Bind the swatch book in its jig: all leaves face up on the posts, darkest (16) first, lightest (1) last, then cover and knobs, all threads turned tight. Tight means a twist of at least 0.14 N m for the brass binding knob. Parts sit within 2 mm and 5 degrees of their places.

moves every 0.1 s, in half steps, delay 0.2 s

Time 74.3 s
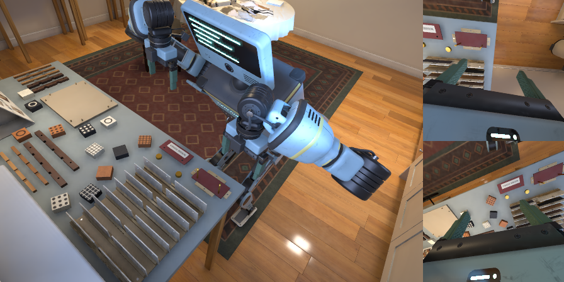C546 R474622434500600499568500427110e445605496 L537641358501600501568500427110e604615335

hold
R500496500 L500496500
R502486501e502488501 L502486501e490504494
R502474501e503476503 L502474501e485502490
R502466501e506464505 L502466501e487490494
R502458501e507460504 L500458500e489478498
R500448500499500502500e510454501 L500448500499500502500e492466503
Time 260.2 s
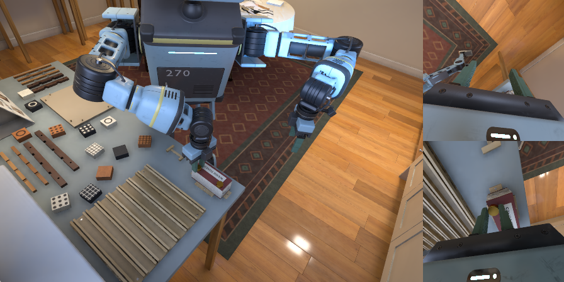C546 R508678383500600500580500560024e436596390 L593658400500600500486500401073e637599462

R500502500500616500500
R500502500499616502500
R500502500499614502500e506488502
R500502500500614500500
R500502500500614500500e507482504
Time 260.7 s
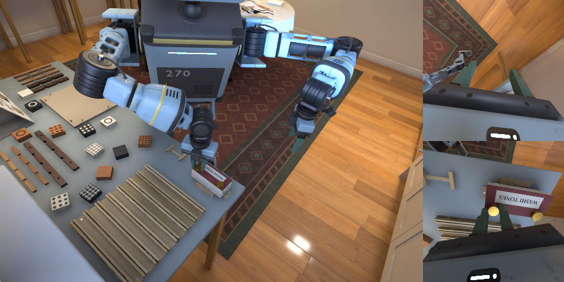C546 R508678383500600500591500459024e437594390 L593658400500600500486500401073e637599462

R500502500500614500500
R500502500502616501500
R500502500502614501500
R499502502499614502500e512482505
R499502502499614502500
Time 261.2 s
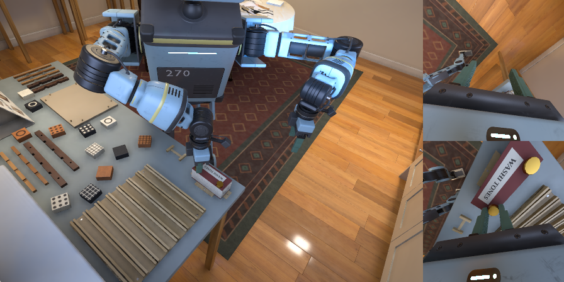C546 R508678383500600500496500400024e439589391 L593658400500600500486500401073e637599462

R499502502502616501500e516480506
R500502500500614500500
R500502500499614502500
R500502500500614503500
R500502500500616503500
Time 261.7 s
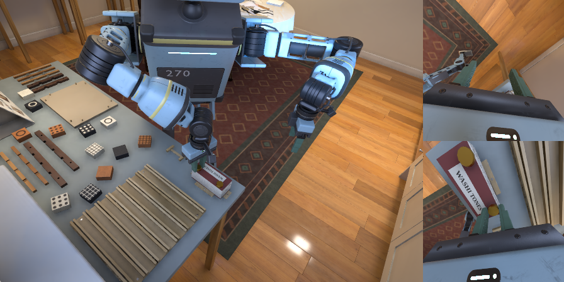C546 R508678383501600500416500447024e442585393 L593658400500600500486500401073e637599462

R499502502499614502500e524472512
R499502502499612502500
R500502500500614503500
R500502500502616501500
R500502500502606501510
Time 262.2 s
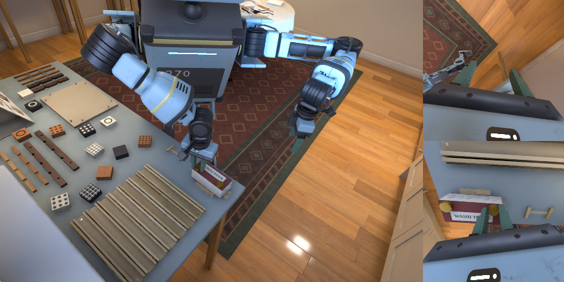C546 R508678383500600500413501549024e446578395 L593658400500600500486500401073e638599462

R500502500500566503500
R500500500499522502500
R500500500500504500500
R500500500500492500500
R500500500500450500500
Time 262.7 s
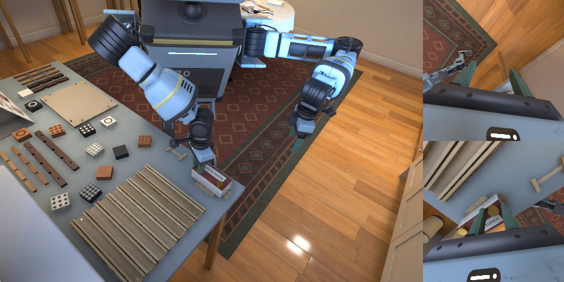C546 R508679383500600500458500591034e451574398 L593658400500600500486500401073e638599462

R502500501501406498500
R500500500501384498500
R498500499500380500500
R500500500500380500500e481524489
R500500500501382498500
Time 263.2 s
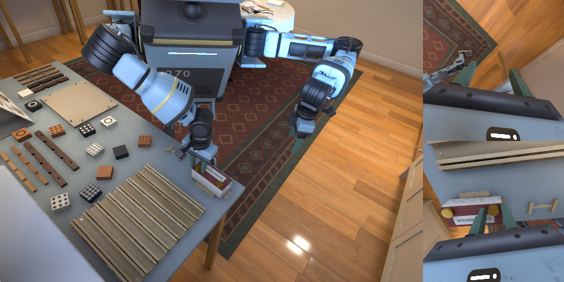C546 R508679383500600500409500542034e447578395 L593658400500600500486500401073e638599462

R500500500501382498500
R500502500500382500500e490518494
R500500500500380500500
R502500501501380498500
R500500500501380498500
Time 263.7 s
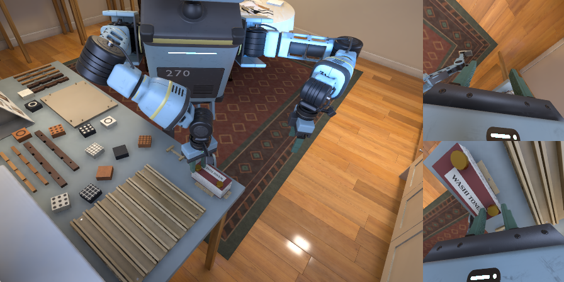C546 R508679383500600500422500437034e442585393 L592658400500600500486500401073e637599462

R500500497500382497500e490512497
R500500500500382500500
R500500500500382500500
R500500500501380498500
R500500500501380498500
